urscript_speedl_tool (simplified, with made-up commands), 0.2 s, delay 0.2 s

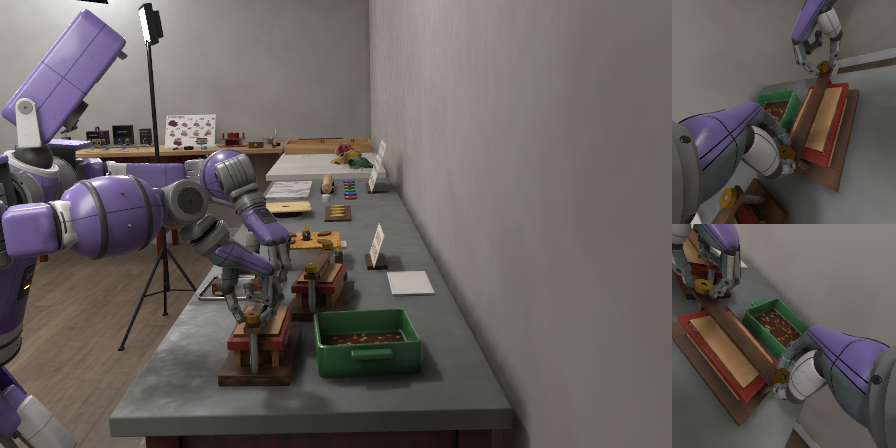R -150 370 1069, -1 100 0, 95 1 30, 20, tips 15 30 124, 24 64 125, 6 66 125, -10 40 63. L -144 368 1276, -1 100 0, -72 -1 69, 21, tips 15 -30 124, 24 -65 125, 6 -66 125, -10 -40 62. Base. Camera 490, -1 20 98, 100 3 0

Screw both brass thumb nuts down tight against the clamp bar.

right: speedl(in_tool([0.003, 0.000, 0.001, 0.00, 0.00, 1.84]), a=5)
right: rq_move(241)
right: set_thumb([0.000, 0.000, 0.000])
right: set_index([0.000, 0.000, 0.000])
right: set_middle([0.000, 0.000, 0.000])
right: set_ring([0.000, 0.000, -0.008])
left: speedl(in_tool([0.001, 0.003, 0.001, -0.03, 0.00, 1.86]), a=5)
left: rq_move(241)
left: set_thumb([0.000, 0.000, 0.000])
left: set_index([0.000, 0.000, 0.000])
left: set_middle([0.000, 0.005, 0.000])
left: set_ring([0.000, -0.005, -0.005])
set_base([0.000, 0.000, 0.00])
